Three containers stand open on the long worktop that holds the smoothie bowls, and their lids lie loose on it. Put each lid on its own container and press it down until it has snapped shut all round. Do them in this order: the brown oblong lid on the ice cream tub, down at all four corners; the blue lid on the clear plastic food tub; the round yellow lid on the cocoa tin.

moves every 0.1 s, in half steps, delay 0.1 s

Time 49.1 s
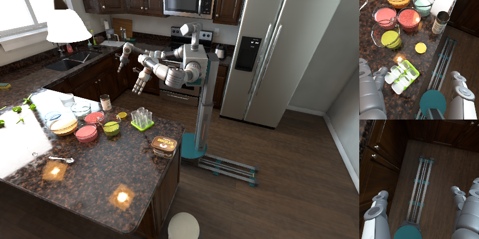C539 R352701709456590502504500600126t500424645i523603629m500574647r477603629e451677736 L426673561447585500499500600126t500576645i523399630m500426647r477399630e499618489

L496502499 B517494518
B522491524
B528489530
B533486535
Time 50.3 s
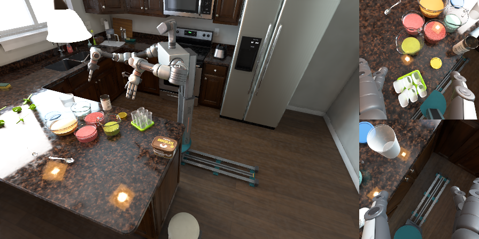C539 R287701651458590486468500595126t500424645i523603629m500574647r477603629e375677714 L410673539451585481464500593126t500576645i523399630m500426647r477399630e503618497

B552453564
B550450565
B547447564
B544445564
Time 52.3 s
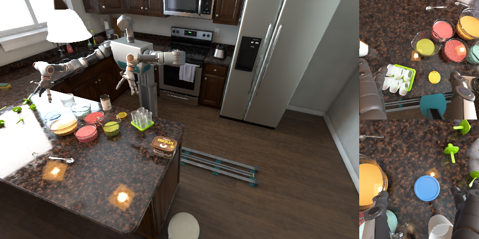C539 R240701554476590463416500554126t500424645i523603629m500574647r477603629e266677654 L405673544474585454413500550126t500576645i523399630m500426647r477399630e504618570

hold
hold
Rt500495497i500501499m500506497r500501499
Rt500493496m500508496
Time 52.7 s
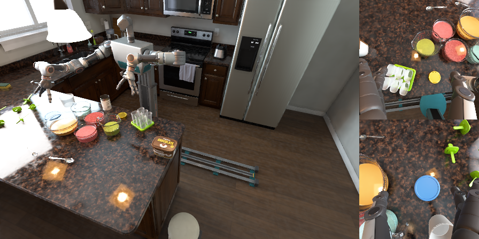C539 R240701554476590463416500554126t500424645i523603629m500574647r477603629e267677654 L405673544473585454413500550126t500576645i523399630m500426647r477399630e504618570

Rm500507497
hold
hold
hold
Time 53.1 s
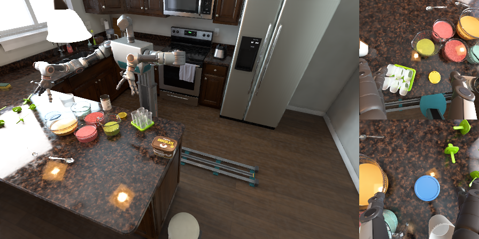C539 R240701554476590463416500554126t500418641i523602629m500582643r477602629e267677654 L405673544473585454413500550126t500576645i523399630m500426647r477399630e504618570

Rt500499500
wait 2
R495522504
R488548509500502500500
R481578513500504500500
R476598517500504500500
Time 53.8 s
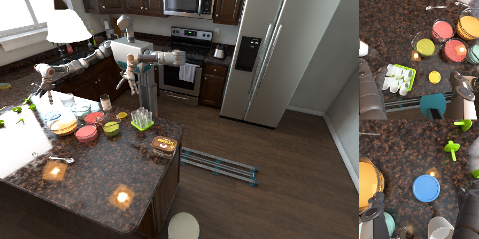C539 R238708556476590463417500555126t500417641i523602629m500582643r477602629e266679656 L405673544473585454413500550126t500576645i523399630m500426647r477399630e504618570

R476608519500504500500
R478608516500504500500
R486602510
R495590505
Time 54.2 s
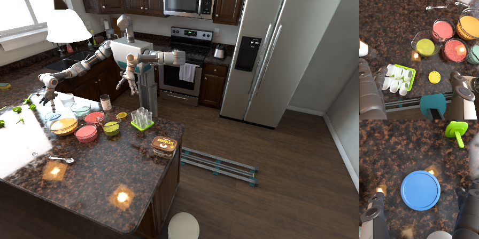C539 R233732559475590465418500557126t500417641i523602629m500582643r477602629e267687661 L405673544473585454413500550126t500576645i523399630m500426647r477399630e504618570

R499570502
R500550500
R502536499
R500526500
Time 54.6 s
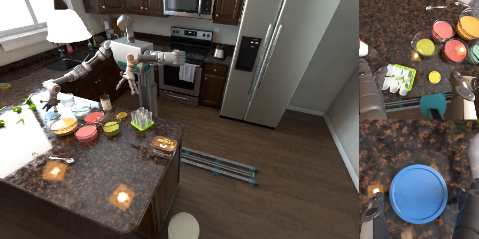C539 R233747560475590464418500557126t500417641i523602629m500582643r477602629e270692661 L405673544473585454413500550126t500576645i523399630m500426647r477399630e504618570

R501514502
R501506502
Rt500501500m500498501
Rt500503501m500497501
Rt500509504i500500499m500489504r500500499
R498502501t500513504m500486504
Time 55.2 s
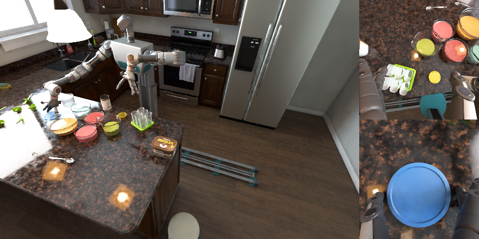C539 R233748560475590464418500557126t500417641i523602629m500583643r477602629e271693661 L405673544473585454413500550126t500576645i523399630m500426647r477399630e504618570

R498500501
R498502501t500511503m500488503
Rm500493502
Rt500508503i500503497m500488504r500503497
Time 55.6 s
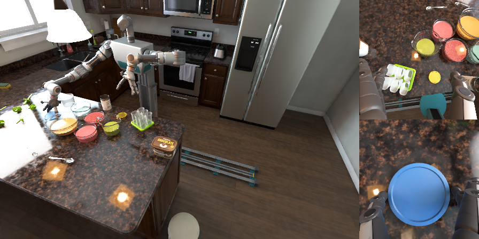C539 R233748560475590464418500557126t500425643i523599633m500574645r477599633e270693661 L406673544473585454413500550126t500576645i523399630m500426647r477399630e504618570

Rt500512504i500501500m500481505r500501500
Rt500515504i500497502m500476505r500497502
Rt500514504i500495504r500495504
Ri500494505r500494505
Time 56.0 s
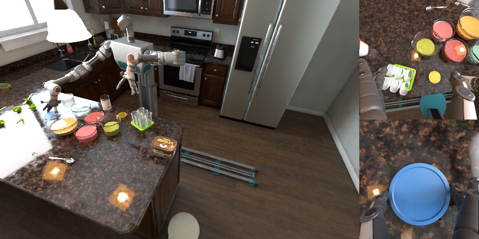C539 R233747560475590464418500557124t500428645i523597634m500570646r477597634e270693661 L406673544473585454413500550126t500576645i523399630m500426647r477399630e504618570

R498506501i500493505r500493505
R500494500
R500476500
R502452506t500514503i500496502r500495503
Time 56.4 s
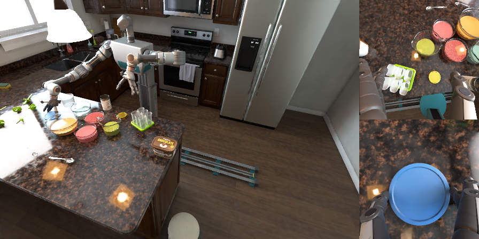C539 R233747560475590464418500557123t500428645i523590639m500569646r477591638e270692661 L405673544473585454413500550126t500576645i523399630m500426647r477399630e504618570

R506432513i500496502r500495503
R508414521i500495503r500495503
R509402525i500495503r500496502
R507402527
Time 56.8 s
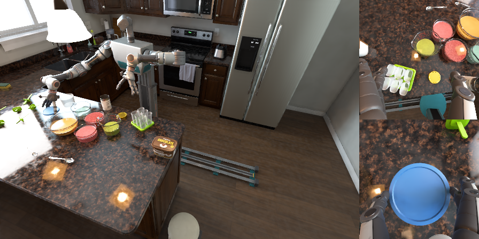C539 R234733562475590464418500557123t500429645i523585642m500569646r477586642e266689665 L405673544473585454413500550126t500576645i523399630m500426647r477399630e504618570

R509408526i500498501r500497501
R513432532r500497501
R515458541r500496502e486500531
R521486561e487518551
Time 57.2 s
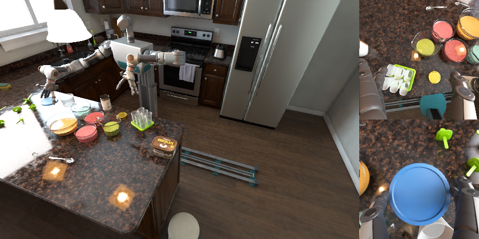C539 R236714569475590464418500558123t500429645i523582644m500569646r477581643e260684670 L405673544473585454413500550126t500576645i523399630m500426647r477399630e504618570

R524504572
R521510563
R516510543
R508508521
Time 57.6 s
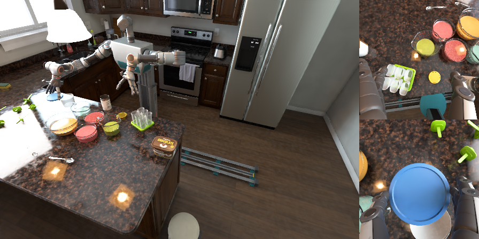C539 R241713583475590464418500558123t500429645i523582644m500569646r477579645e257688683 L405673544473585454413500550126t500576645i523399630m500426647r477399630e504618570

hold
hold
hold
R508504521
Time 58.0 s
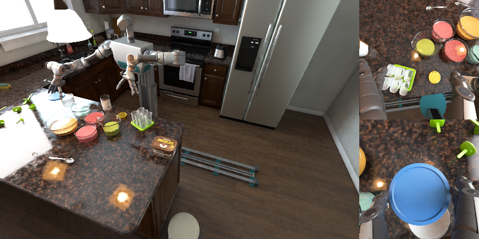C539 R242714585475590464418500557123t500429645i523582644m500569646r477579645e257688685 L405674544473585454413500550126t500576645i523399630m500426647r477399630e504618570

R518508543
R525512562
R528514571
R524518564
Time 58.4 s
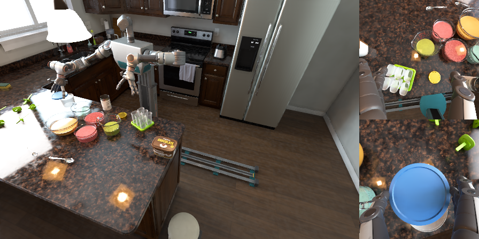C539 R245715593475590464418500558123t500429645i523582644m500569646r477579645e255689694 L405673544473585454413500550126t500576645i523399630m500426647r477399630e504618570

R516520545e500508548
R509526525
R504530507
R501526502
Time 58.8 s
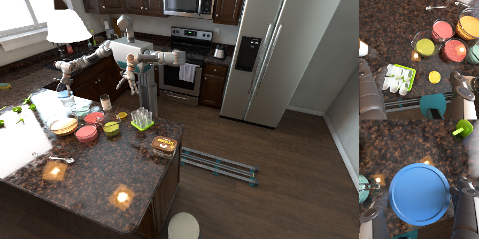C539 R249720604475590464418500557123t500429645i523582644m500569646r477579645e255691705 L405673544473585454413500550126t500576645i523399630m500426647r477399630e504618570

R500520500
R500518500
R500516500
R500510500
